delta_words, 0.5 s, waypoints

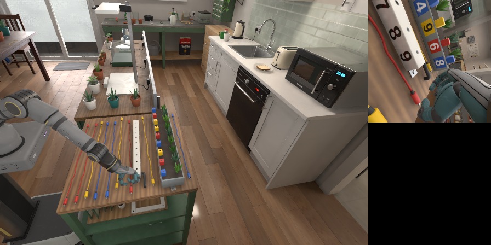R -201 757 462, 10 92 -39, 97 0 24, 12, tips 14 22 91, 14 57 91, 5 36 62. Base. Camera 1595, 4 63 78, 100 -6 0

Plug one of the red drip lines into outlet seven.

R down 40 near 2 close 1t500500500i500500500m500500500 B500500500
